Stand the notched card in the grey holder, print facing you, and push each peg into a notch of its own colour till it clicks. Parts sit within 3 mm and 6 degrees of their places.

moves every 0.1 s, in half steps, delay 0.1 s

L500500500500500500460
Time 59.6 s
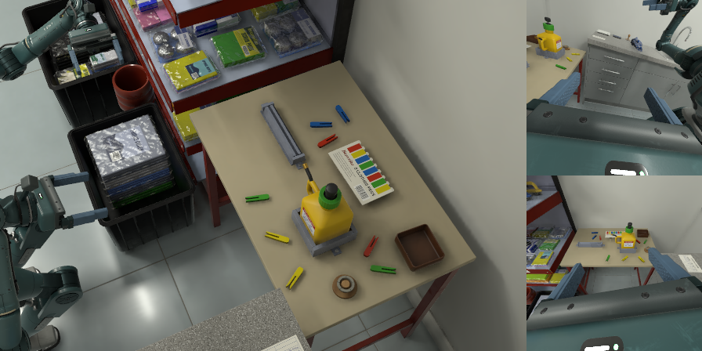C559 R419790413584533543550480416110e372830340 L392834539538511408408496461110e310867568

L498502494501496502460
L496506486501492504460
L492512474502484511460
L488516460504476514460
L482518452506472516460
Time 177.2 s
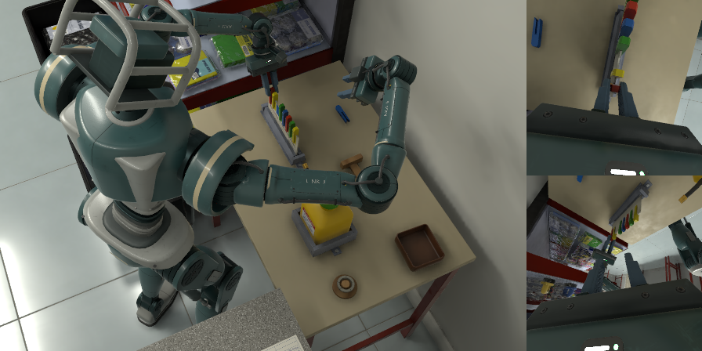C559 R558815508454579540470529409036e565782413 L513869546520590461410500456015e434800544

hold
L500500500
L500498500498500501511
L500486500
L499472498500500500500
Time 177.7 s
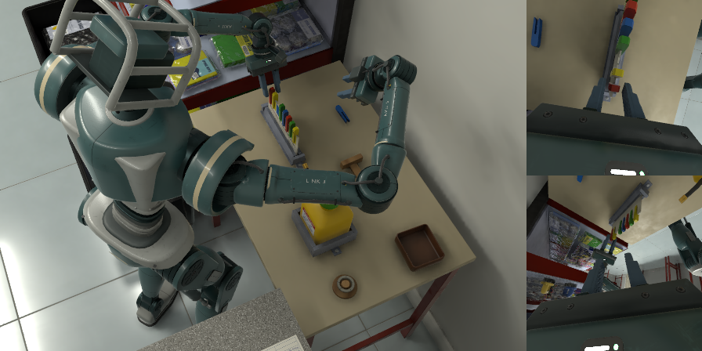C559 R558815508454579540470529409036e565782413 L513869546519590460410500456034e434800544

L490458492501500502500
L476454482503502505500
L452458465504504509500
L429466449504504514500e442456536
L417470440504506517500e444454531
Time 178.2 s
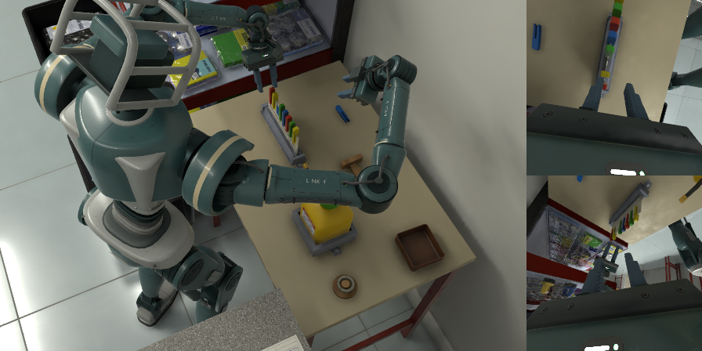C559 R558815508454579540470529409036e565782413 L508859542515591462410497457036e427793550

L412468437502506518500e449458525
Re501496497 L413466438504506517500e455458518
L410468435505508518500
L413466435505508518500
L417470440503506519500
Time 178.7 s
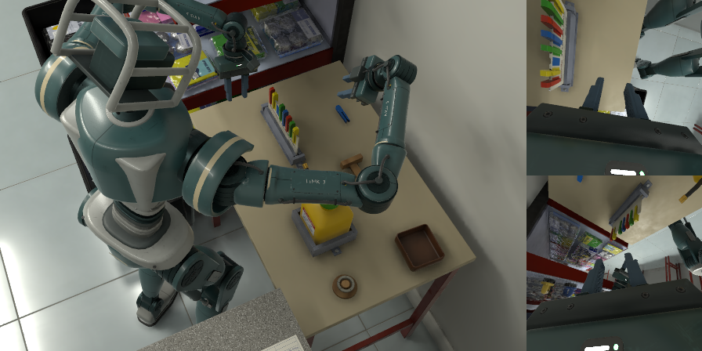C559 R558815508454579540470529409036e565782413 L485850525500594466409486462036e414781556

L435474454503504515500
L457482469501504509500
L479492483501502504500
hold
hold
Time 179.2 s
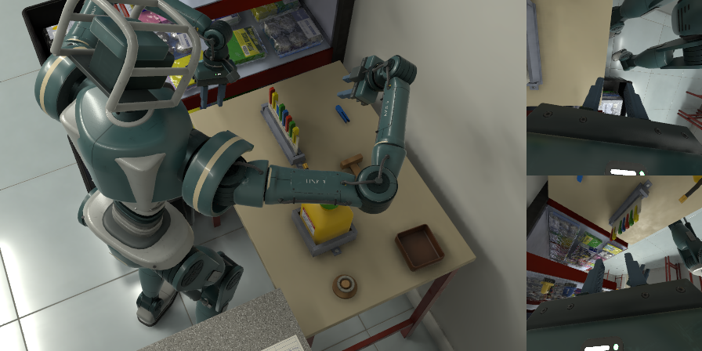C559 R558815508454579540470529409036e565782413 L470845514488594469409477465036e408775557

hold
B500500501
B500501503
B500501507
R500500500 B500502510
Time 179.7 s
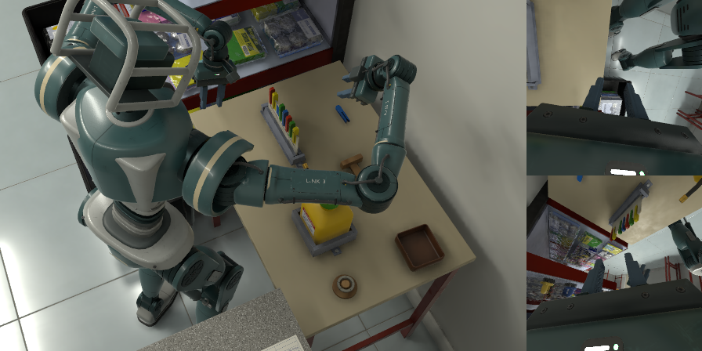C559 R557815508454579540470529409036e565782413 L470845514488594469409477464036e408775557

B500502513
B501502515
B501502516
B501502516
B500502515
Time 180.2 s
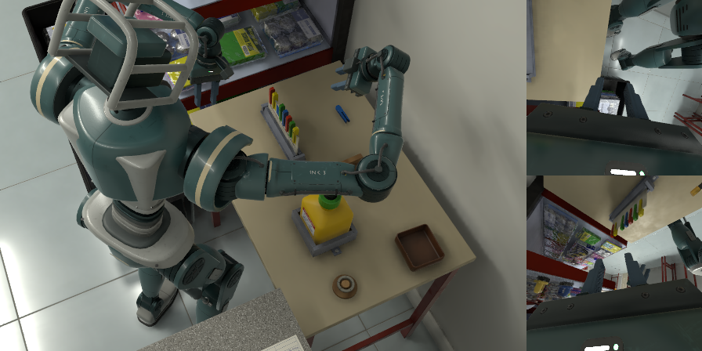C559 R553815515452579538474529408036e565782420 L465845517490594468411477460036e402775557

B500502513
B500502510
B500501506
B500500503
hold
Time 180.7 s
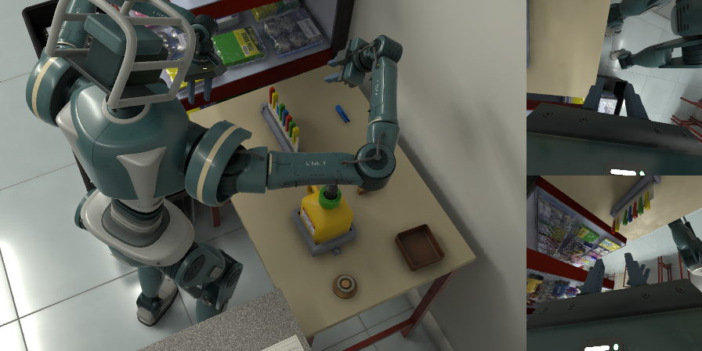C559 R549815521450579536478529407036e565782427 L461845519491594468413477456036e396775556

hold
hold
hold
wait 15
R500506500e500506500 L500506500e500506500
R500520500e500520500 L500520500e500520500
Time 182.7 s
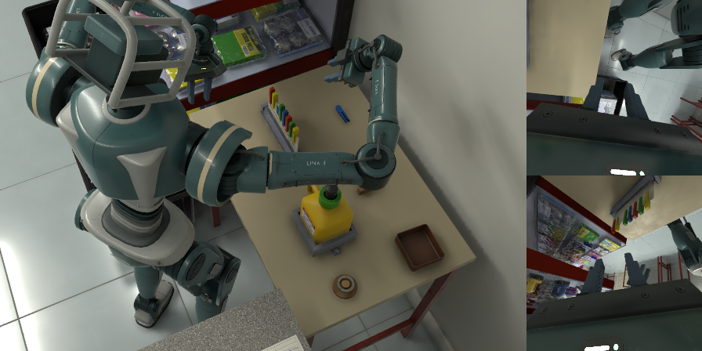C559 R549815521450579536479529407036e565782427 L461845519491594468413477456036e396775556

R500536500e500536500 L500536500e500536500
R500550500e500546500 L500548500e500546500
R500556500e500548500 L500556500e500550500
R500552500e500548500 L500552500e500550500
R500546500e500546500 L500546500e500546500
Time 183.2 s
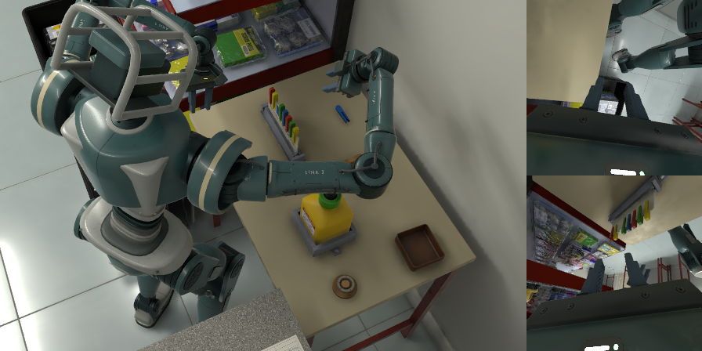C559 R549827521450579536479529407036e565791427 L461857519491594468413477456036e396785556

R500542500e500544500 L500544500e500544500
R500542500e500542500 L500542500e500542500
R500536500e500540500 L500536500e500538500
R500522500e500532500 L500522500e497528499
R500506500
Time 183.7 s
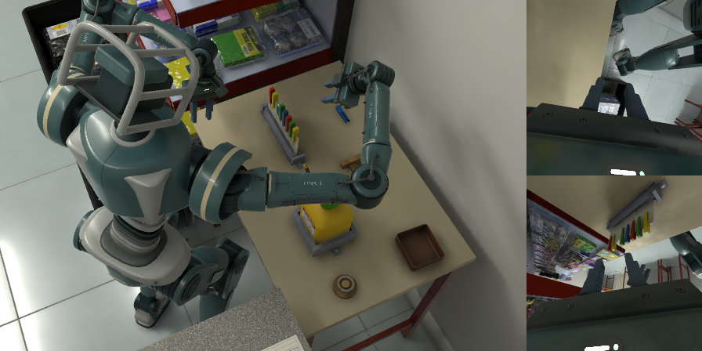C559 R549838521450579536479529407036e565803427 L461868519491594468413477456036e396797556

hold
hold
hold
hold
R505510504497504499500 L510492501498498494500
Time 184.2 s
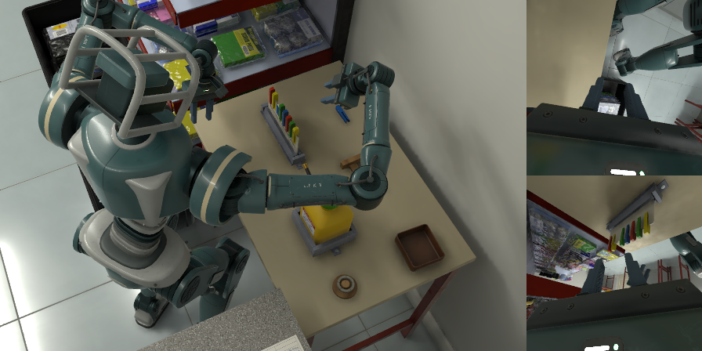C559 R549838521450579536479529407036e565805427 L461868519491594468413477456036e396798556

R509520511494510499500 L524478500497494488500
R516536520489520498500 L543460503494488480500
R525550527485528496500 L558448504490484475500
R529556529483530497500 L564440505490482471500
R527558530483530497500 L565438504490482468500
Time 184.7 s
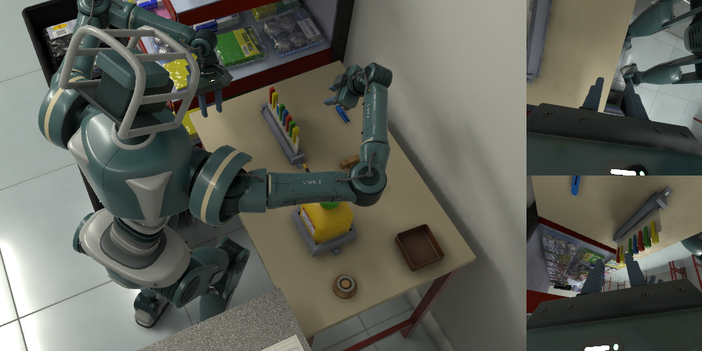C559 R553847526458583536464521409036e565806430 L471858519509592463415488449036e394798556

R527560530482532495500 L567436506489482466500
R527558530482532495500 L565436504488484467500
R529558529482532495500 L565436504489484469500
R529558529482532495500 L567436506490482468500e500496500
R529560529482532495500 L565436507490482468500e500496500
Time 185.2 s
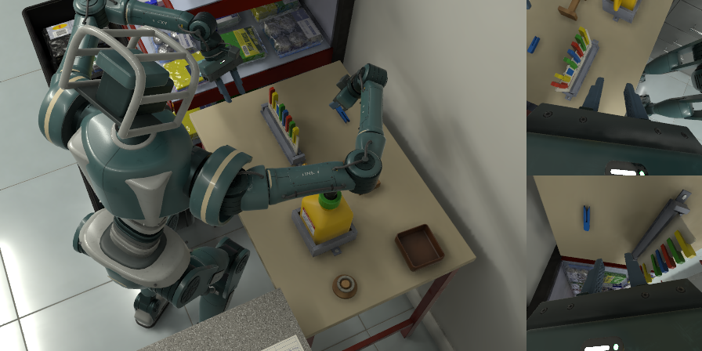C559 R561862534472590532439510421036e564808440 L489841521542581459423507436036e392798556

R527558530484530494500 L564434505490482468500e503502501
R526558528485530496500 L564436505489482469500e507502500
R527558525483532497500 L560438508489484469500
R527558525482532495500 L545452506492488477500
R525554527484528494500 L528468503494492484500
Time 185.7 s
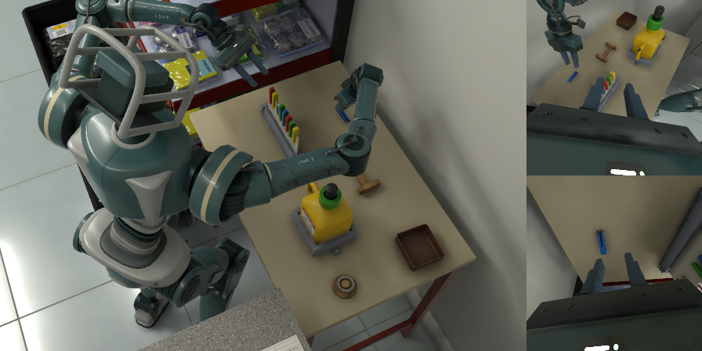C559 R569878541484596524419502441036e559812454 L505824523569561461439520424036e394797556

R518542519488522496500 L516484502
R512526511492514498500 L506496501501498497500
R508512504
R501504502499502498500
hold
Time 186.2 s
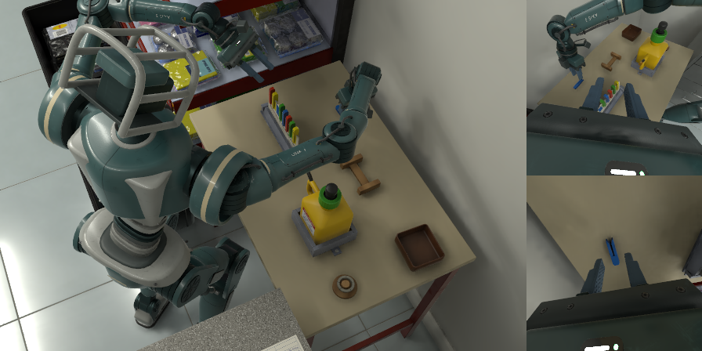C559 R572885545490598518411500453036e553816465 L508821523573557462442522422036e395797556

hold
R502512503
R502528506
R499544510
R501552512
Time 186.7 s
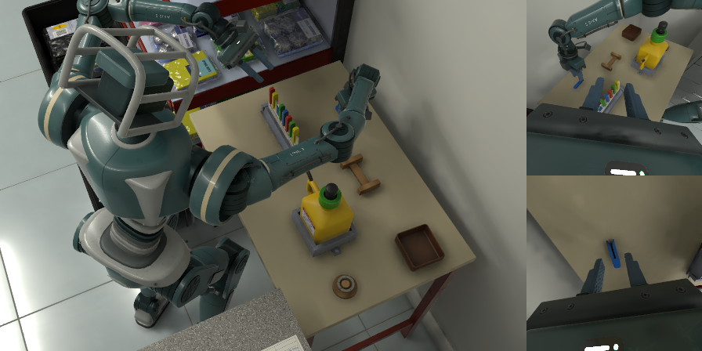C559 R572889546490598518411500454036e552817467 L508821523573557462442522422036e395797556

R498548511
R497536507
R498522504
R499514503
R499512503 L500500500
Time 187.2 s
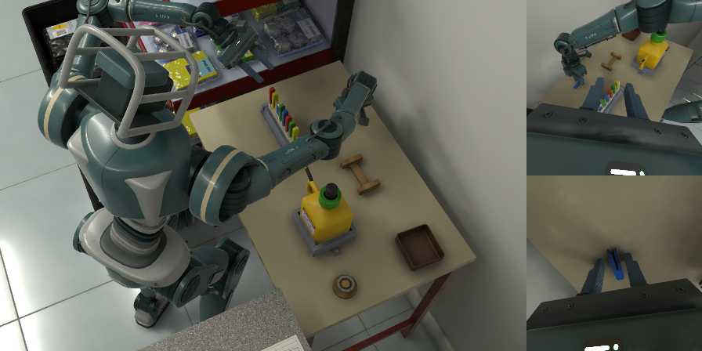C559 R572898548491598518411500454035e546823473 L508821523573557462442522422036e395797556

R499512503501498502465
hold
hold
hold
hold
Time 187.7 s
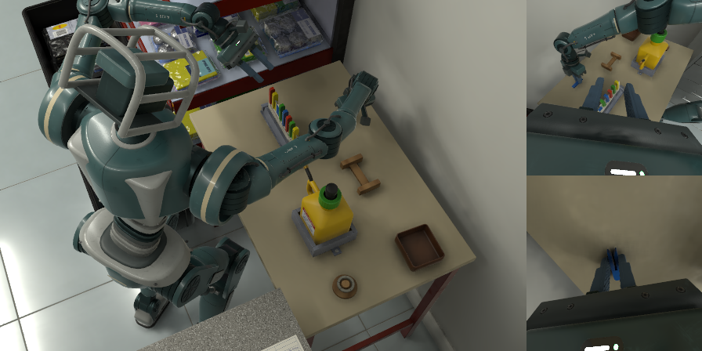C559 R573898549491598519412501453015e545824474 L508821523573557462442522422036e395797556

R492512498
R492504498
R492490498
R493466497
R495438496503498501500
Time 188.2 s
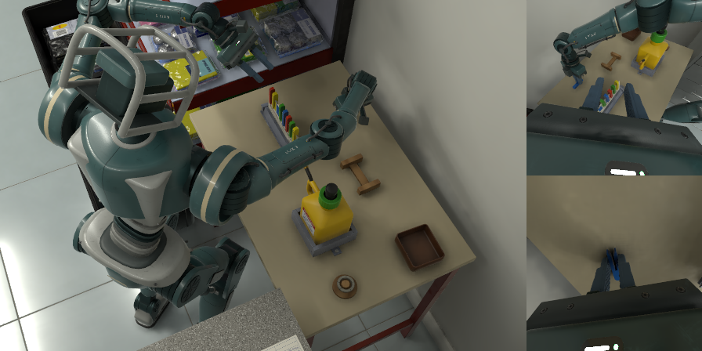C559 R572897548490598519412500453015e546823473 L508821523573557462442522422036e394797556

R483432492509494506500
R467436483518490512500
R453438476524488515500
R447438471530486516500
R441436470531484518500
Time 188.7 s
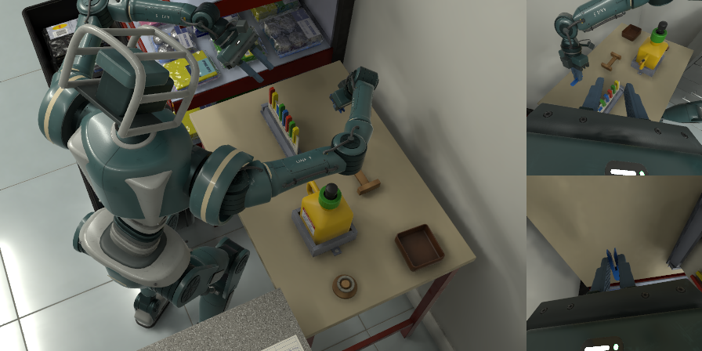C559 R564880544480593531416500446015e558815457 L508821523573557462442522422036e394797556

R443438469531482518500
R443438469531482518500
R443438469531482518500
R443438469531484518500
R442438467531484518500
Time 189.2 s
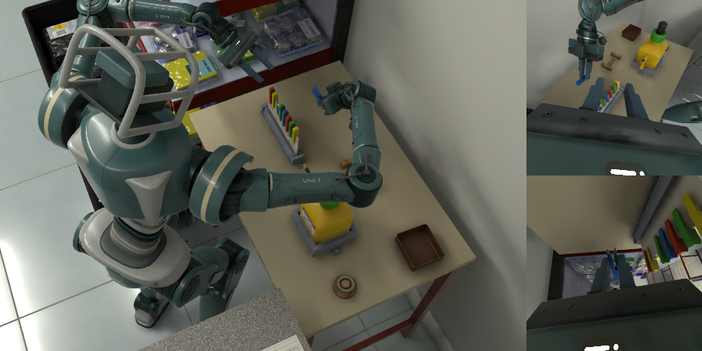C559 R548864536460576551425504434015e564814434 L508821523573557462442522422036e394797556

R442438467531484518500
R442438467531482518500
R443440466530482516500
R443438466531482518500
R443440466529484519500
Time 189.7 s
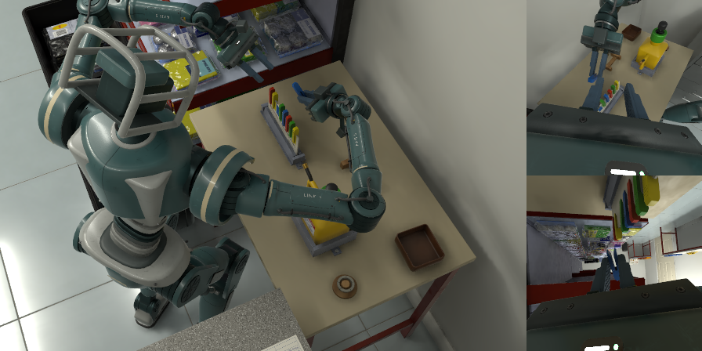C559 R532848526440552561435513425015e565815418 L508821523573557462442522422036e394797556

R445440465528484517500
R453448469526486514500
R466462477519490511500
R479478487512494507500
R492492496504496502500
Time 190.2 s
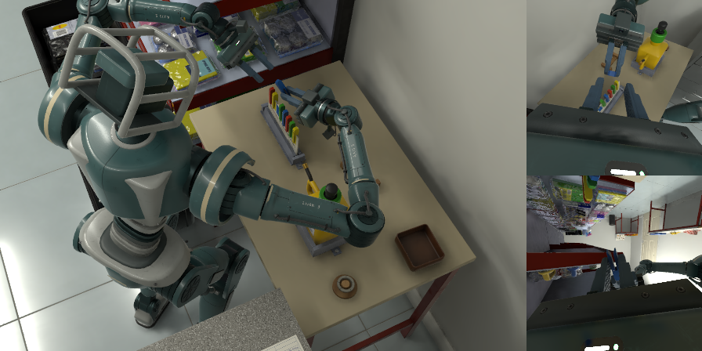C559 R520834519427529563441522422015e563815409 L508821523573557462442522422036e394797556

hold
hold
R500500500
L508504494497500499491
L523512487496502498500
L534518482496504498500
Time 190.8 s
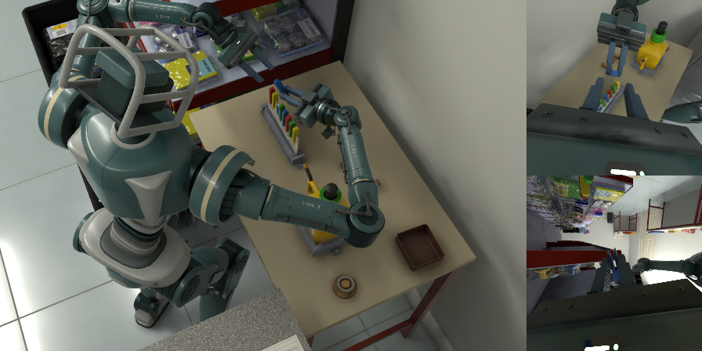C559 R519834518427528562442522421015e563815409 L509821522573557462442522421032e395798556

L539522479496504498500
L533520480
L523514487
L511508495
L503504498
